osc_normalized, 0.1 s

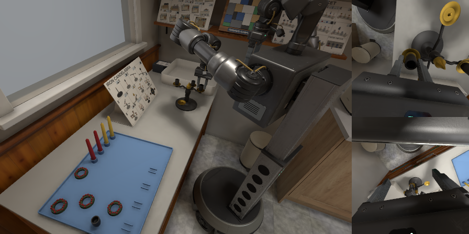R 210 14 462, 0 0 -100, -26 97 0, 110. L 464 39 177, 0 0 -100, 87 49 0, 36. Base. Camera -224 837 766, 58 -50 -64, -61 -79 8

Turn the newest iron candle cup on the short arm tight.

[0.000, 0.000, 0.000, 0.000, 0.000, 0.000, -1.00, 0.000, 0.000, 0.000, 0.003, 0.000, 0.194, 0.35, 0.000, 0.000, 0.000]
